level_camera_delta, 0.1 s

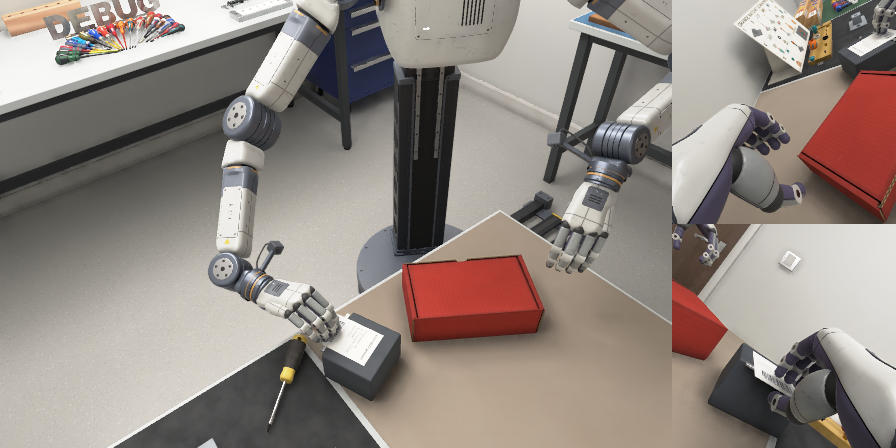R -72 789 569, 63 67 -40, 56 -74 -36, 17, tips 15 32 124, 21 64 125, 4 64 125, -13 63 121, -28 65 109. L 358 702 650, -23 97 -11, 47 21 86, 50, tips 15 -14 124, 21 -80 126, 4 -80 125, -13 -79 122, -27 -82 109. Base. Camera 864, -5 68 73, 100 7 0

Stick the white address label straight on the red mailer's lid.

R500500500500500500494t500503500i500497500m500495500r500495500l500494500 L500500500500500500501t500500500i500500500m500500500r500500500l500500500 B500500500
